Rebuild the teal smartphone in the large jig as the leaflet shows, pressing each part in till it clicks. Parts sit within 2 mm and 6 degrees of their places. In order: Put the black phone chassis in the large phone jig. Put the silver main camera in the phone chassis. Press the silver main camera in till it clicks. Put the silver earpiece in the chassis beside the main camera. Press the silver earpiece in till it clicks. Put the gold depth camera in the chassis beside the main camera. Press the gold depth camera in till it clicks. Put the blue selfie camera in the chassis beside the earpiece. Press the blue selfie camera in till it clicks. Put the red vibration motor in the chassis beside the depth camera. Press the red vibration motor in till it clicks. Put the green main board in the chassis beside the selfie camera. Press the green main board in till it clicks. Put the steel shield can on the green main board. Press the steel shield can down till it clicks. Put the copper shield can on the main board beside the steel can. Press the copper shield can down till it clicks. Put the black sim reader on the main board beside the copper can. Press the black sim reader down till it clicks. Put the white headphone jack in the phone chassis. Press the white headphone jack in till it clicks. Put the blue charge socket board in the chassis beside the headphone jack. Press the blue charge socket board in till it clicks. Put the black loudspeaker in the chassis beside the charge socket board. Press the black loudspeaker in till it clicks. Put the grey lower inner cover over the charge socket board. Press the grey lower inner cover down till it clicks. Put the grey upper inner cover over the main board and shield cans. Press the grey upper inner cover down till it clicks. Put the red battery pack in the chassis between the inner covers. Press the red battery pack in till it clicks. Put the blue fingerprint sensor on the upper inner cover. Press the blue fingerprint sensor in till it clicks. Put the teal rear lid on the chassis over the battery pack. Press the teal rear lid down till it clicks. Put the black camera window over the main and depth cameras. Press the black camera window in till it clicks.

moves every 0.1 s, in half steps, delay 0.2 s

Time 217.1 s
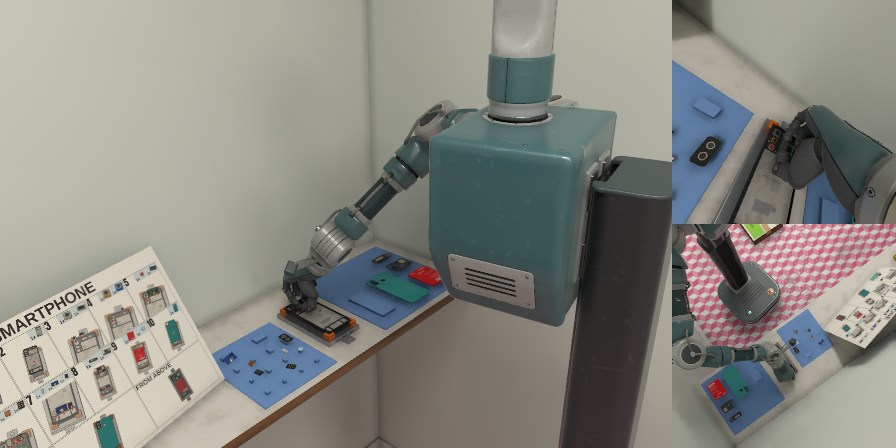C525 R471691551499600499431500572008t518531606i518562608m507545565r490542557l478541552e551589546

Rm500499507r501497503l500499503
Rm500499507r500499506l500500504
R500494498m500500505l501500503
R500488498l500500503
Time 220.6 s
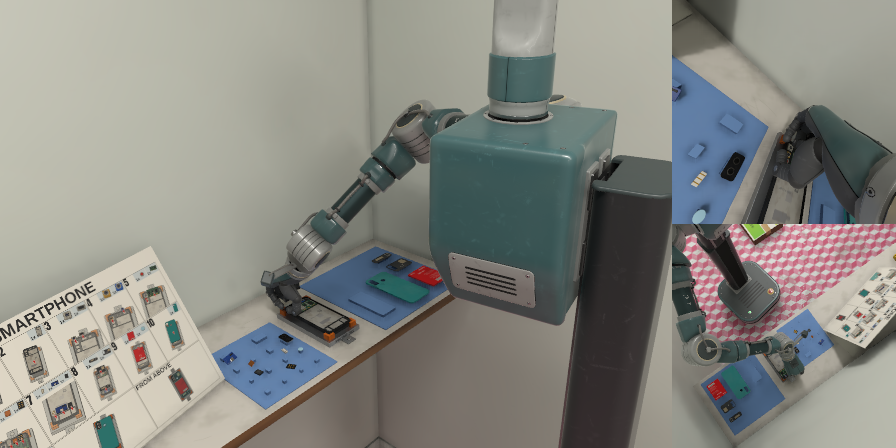C525 R461688539512599510430501572003t518533605i519558607m506544573r490540565l479539559e534588539

R452500387520500475500e403534409
R456506394520500475500e422548406
R462512407520502477500e433554400
R473520431520502479500e452554407
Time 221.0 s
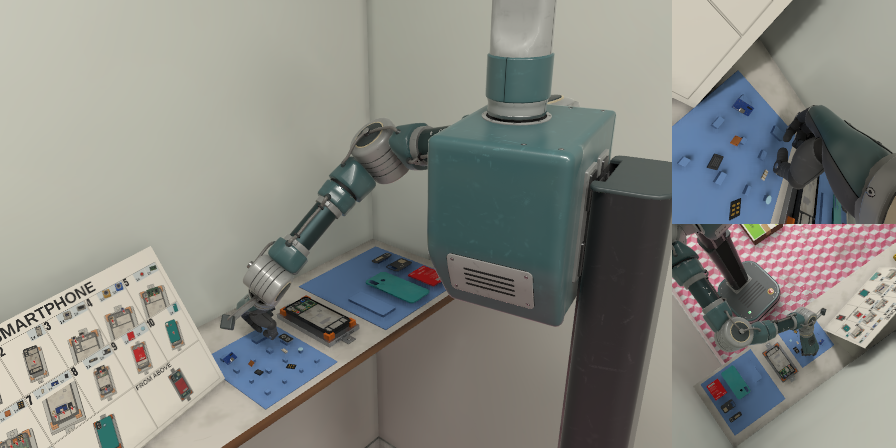C525 R452688518528593524431503572004t518533606i518561607m506544574r490540566l478539560e515594522

R483524457517500483500e468550422
R495522481512500488500
R499512494
hold
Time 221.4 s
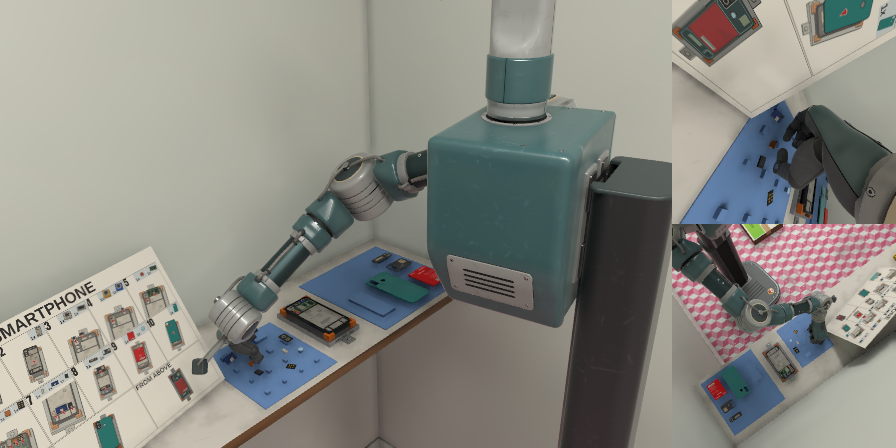C525 R448692508540585533432503573004t518533606i518561607m506544574r490540566l478539560e508604507

hold
hold
hold
R500508498
R500516500502502502500
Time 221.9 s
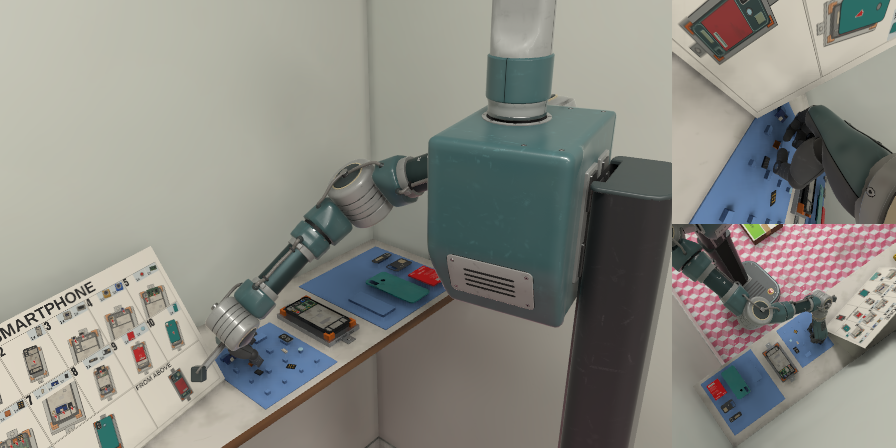C525 R448693508540585534432503573004t518533606i518561607m506544574r490540566l478539560e508604506

R500518498501504504500
R500512498501504506500
R500504498501502504500
R502500498
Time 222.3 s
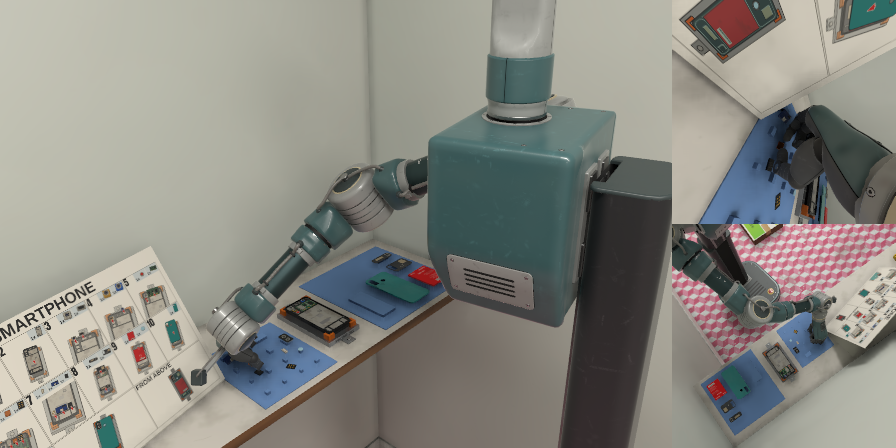C525 R448696509539586534433502574004t518533606i518561607m506544574r490540566l478539560e508606504

hold
hold
hold
Rt500505500i501495500
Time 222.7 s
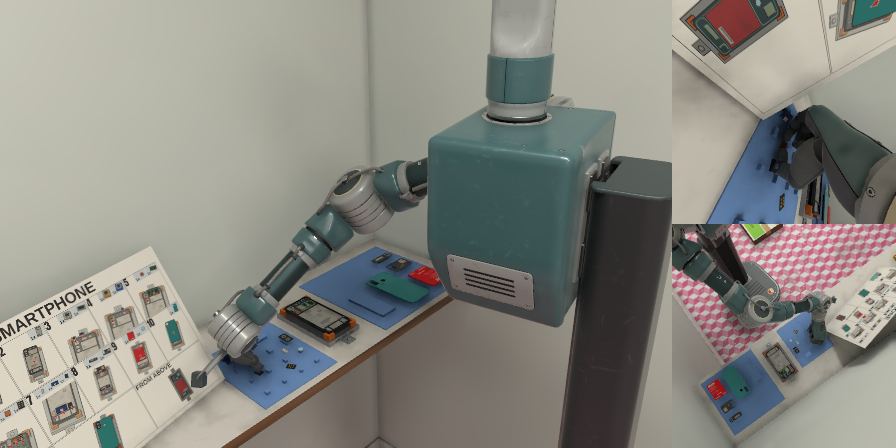C525 R448696509538586534433500575004t518533606i518561607m506544574r490540566l478539560e508607504

hold
hold
Rt500500499i500499499
Rt500502497i500497497m500500498r500500498l501500498
Rm500500497r500500497
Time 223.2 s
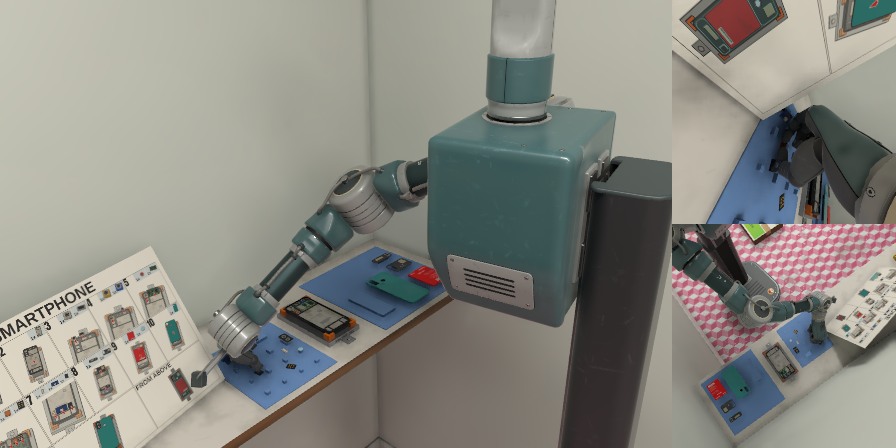C525 R448696509538586534434500575001t517535607i519559608m506544574r490540566l478539560e508607504

Rt501504498i501496499m500500497l501500497
Rm500500497r500500497
Rm500500497r500500497l500500498
Rm500500497r500500497l500500498
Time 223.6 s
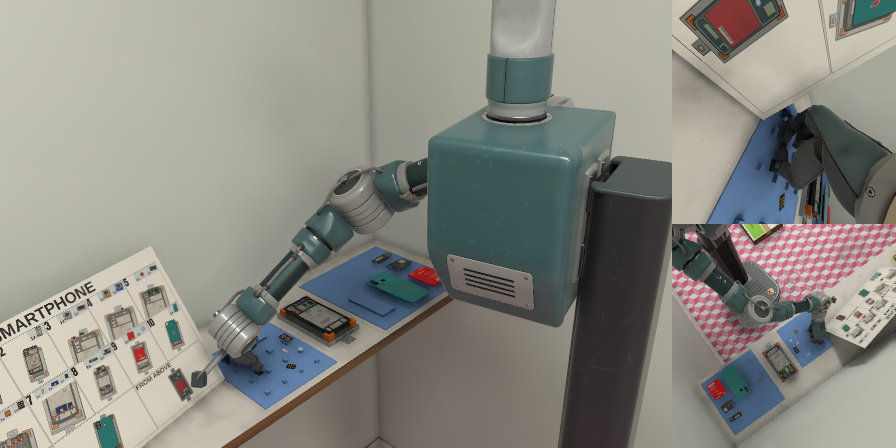C525 R448696509538586534434500575002t518534606i519558608m507544570r490540563l479540557e508607504

Rm500500497r500500497l500500498
R500498498
R500492498m500500497r500501498l500501498
R502482500
R507466509497500504500
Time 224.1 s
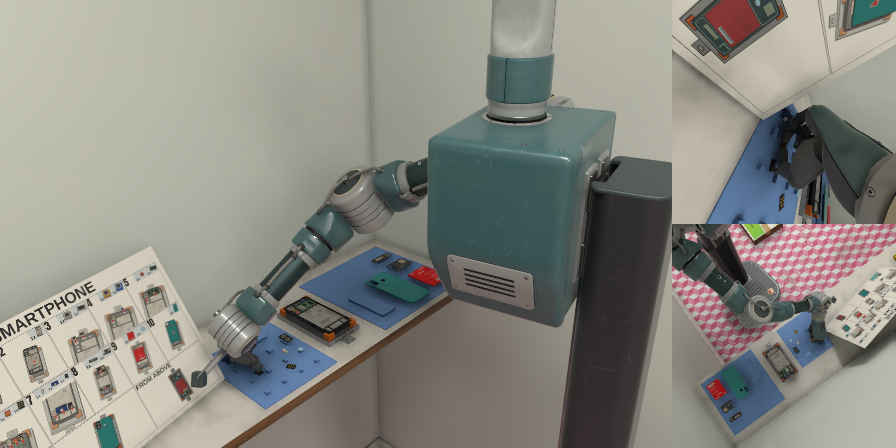C525 R448696509538586534434500575001t518534606i519558608m507544567r490540559l479540554e508606504

R515454521492500509500m500501499r500501499l500501499
R528458549488498514500
R543470574483498517500
R552486590481498517500
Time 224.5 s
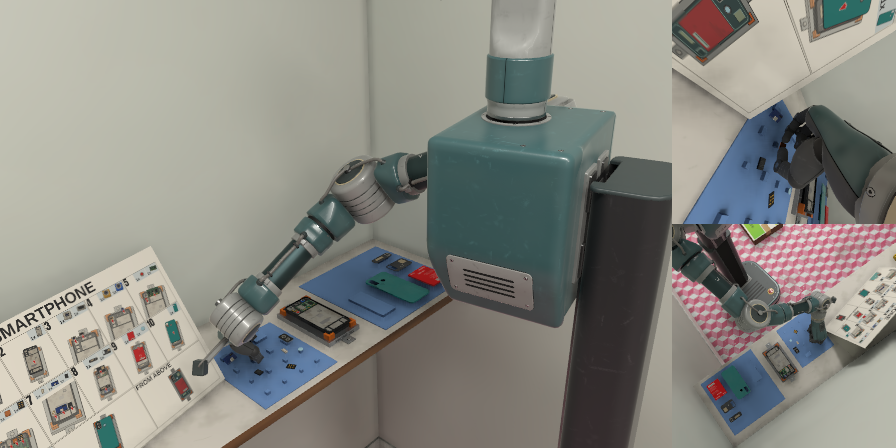C525 R450689511535588531433500574002t518534606i519558608m507544564r490541558l478541552e513601516

R554494590481498517500
R552498590483498517500
R552500590483498519500e596478568
R552500590483498519500e596478558
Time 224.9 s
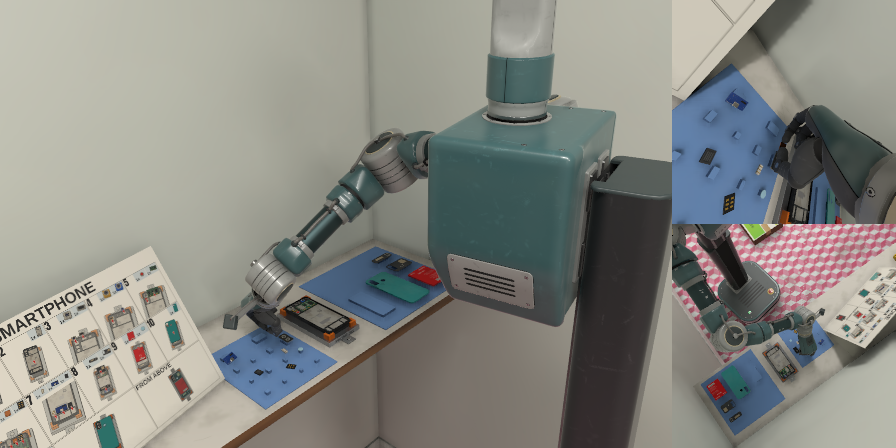C525 R459687529523595520432501573002t518534606i519558608m507545564r490541558l478541552e531596534

R552500590483498519500e595478550
R546502580483498517500
R540508567483498517500
R525514543485498516500
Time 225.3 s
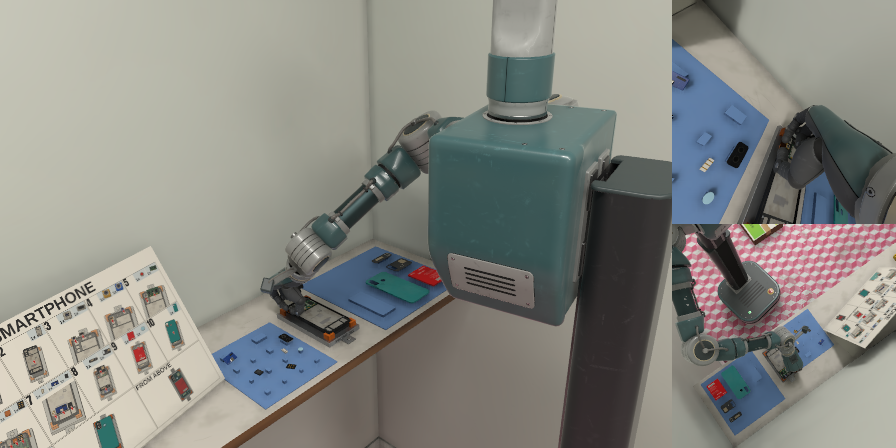C525 R469687546510599509431500572002t518534606i519558608m507545564r490541558l478541552e550592545

R516518525490498513500
R507510507495498507500
R502502500497500504500
hold
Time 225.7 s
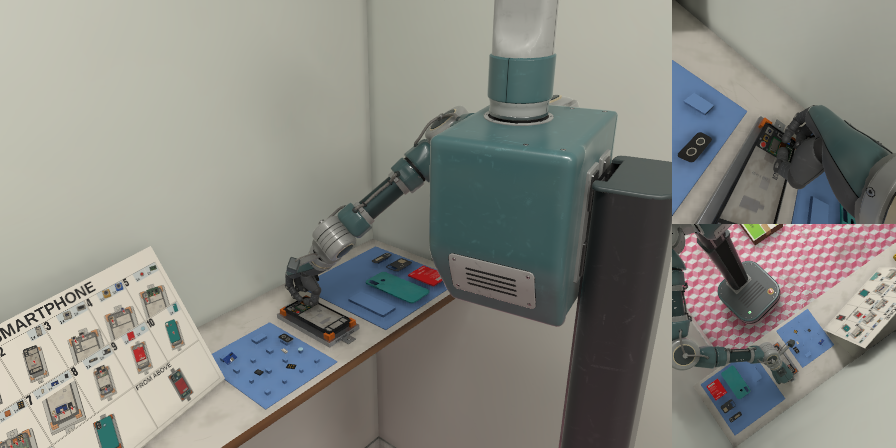C525 R473690555500600500430500571002t518534606i519558608m507545564r490541558l478541552e558593546

hold
R502500498
hold
hold
hold
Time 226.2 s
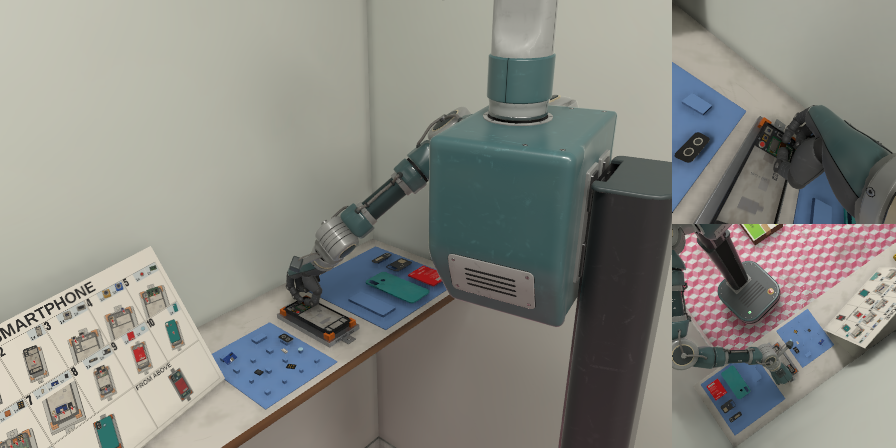C525 R473690555499600499430500571002t518534606i519558608m507545564r490541558l478541552e558593546

R500500498500504500500
R500502498500508500500
hold
R501502496
R500502498502500500500i500496497r500501499
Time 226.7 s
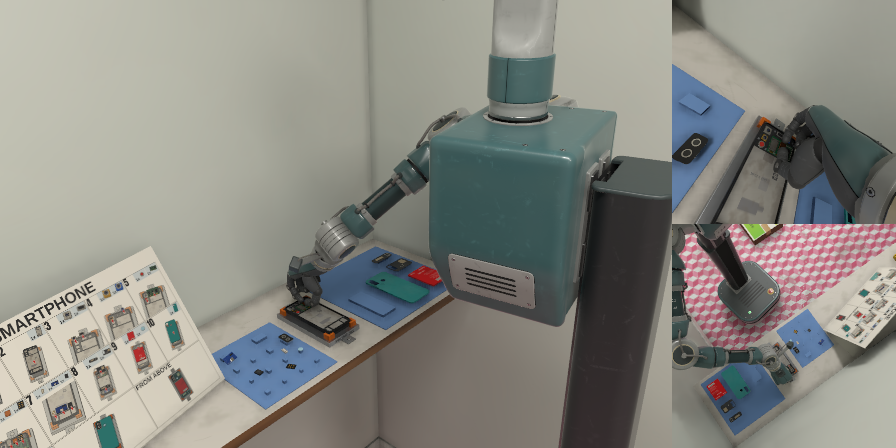C525 R473691555499600499432500573002t518534606i519558608m507545564r490541558l478541552e558594546

hold
R500498498
hold
hold
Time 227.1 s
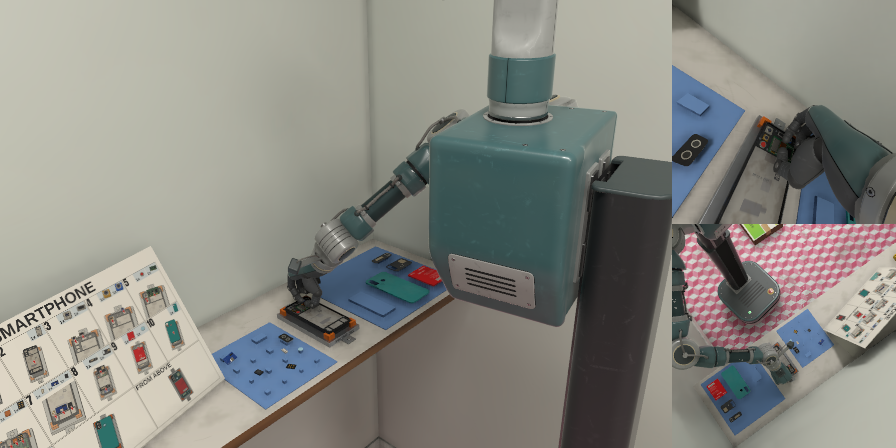C525 R473691555499600500432500574002t518534607i518558608m507545564r490542557l478541552e558594546

hold
hold
hold
hold
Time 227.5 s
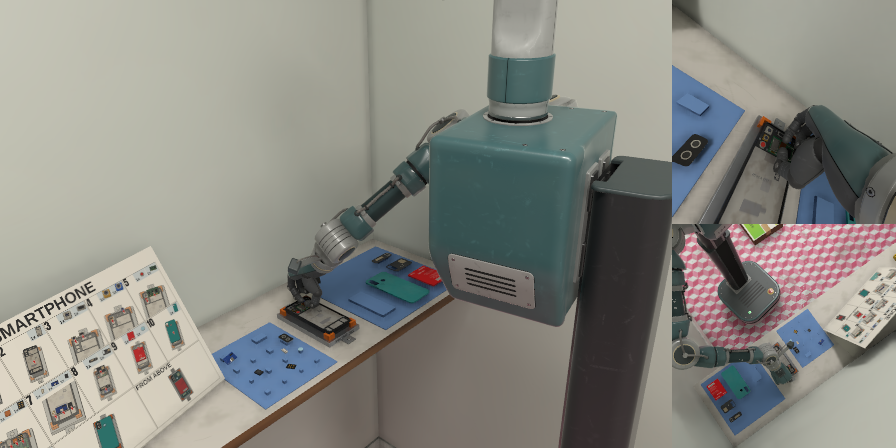C525 R473691555499600500432500574002t518534607i518558608m507545564r490542557l478541552e558594546

Rt500502499i500498499
Rt500500499i500499500
Rt500499500i500501500
Rt500498500i500502500
hold
Rt500499500i500502500m500499504r500500503l501498502
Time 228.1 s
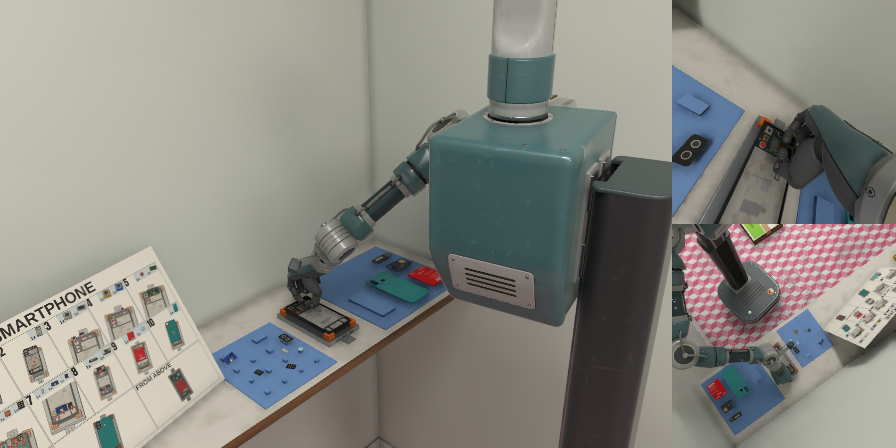C525 R473691555499600500432500574003t518534606i518558608m507545564r490542557l478541552e558594546

R501496496m500500506r500499504l500499503
Rm500500506l500499504
R500494498m500500506r500497504
R502490498r500498504
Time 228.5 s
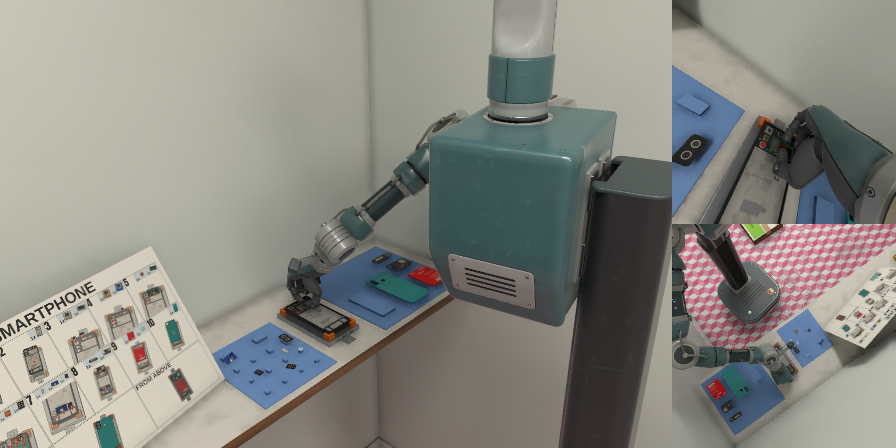C525 R473691555499600500432500574005t518532606i518560608m507544569r490541560l478540554e558594546

R502488498l500500502
R501490496m500500501
Rr500501501
Rr500501502l501499502
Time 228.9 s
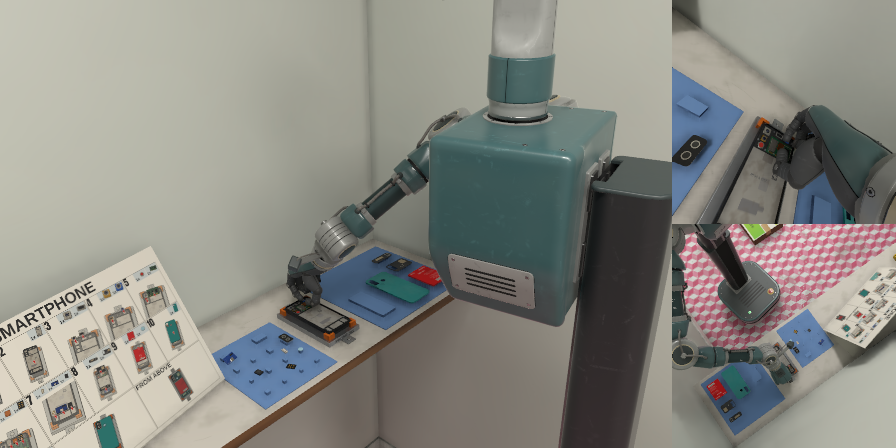C525 R474689555499600500432499574005t518532606i518561608m507544573r490539564l478540557e558593546

hold
hold
R491502509500498500500t500498500i499503500
R483504517500494500500
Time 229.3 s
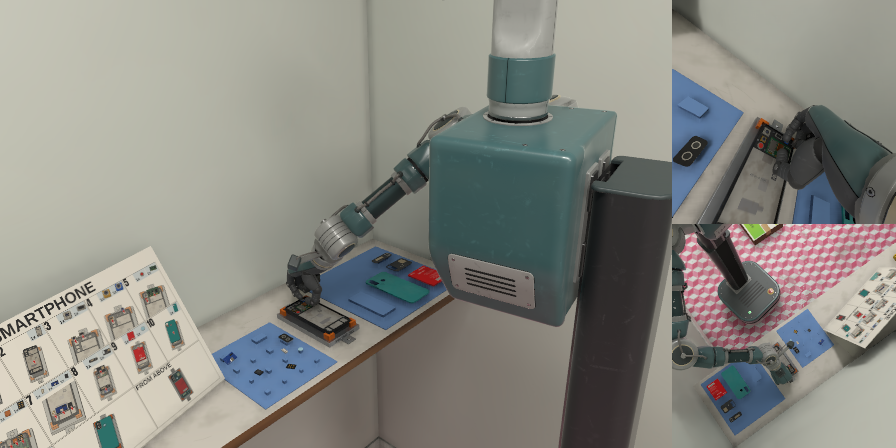C525 R473689555499600500432500574005t518532606i518561608m507544574r490540566l479539559e558593546

R481506515t500498500
R489506508500496500500i500501500
R496506499
R502506498e490500498
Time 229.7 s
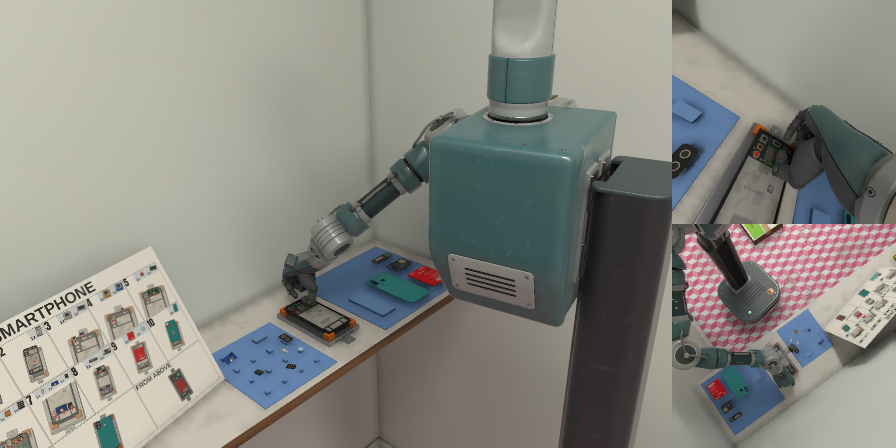C525 R470690558499600499430500571009t518530606i518564608m507544574r490540566l479539559e556594546

R503512496
R503520496
R505524497
R504526499
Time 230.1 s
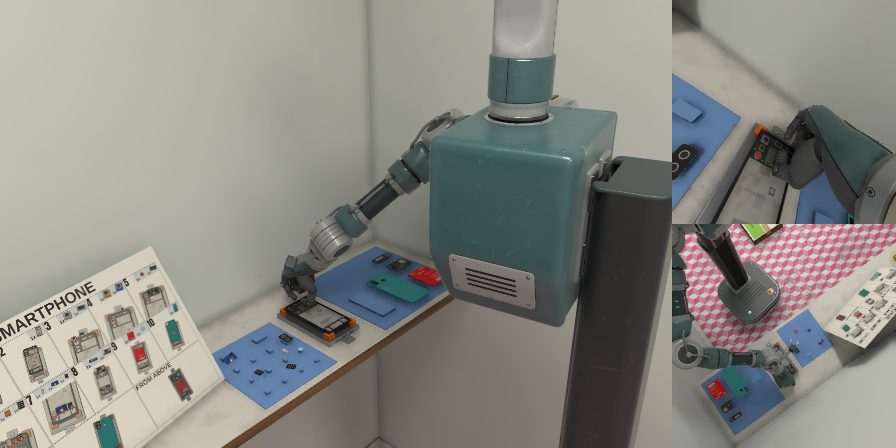C525 R470691558499600499430500571008t517531604i518564608m507544574r490540566l479539559e555594545

Rt500497504
hold
Rt501496506
Rt501496506
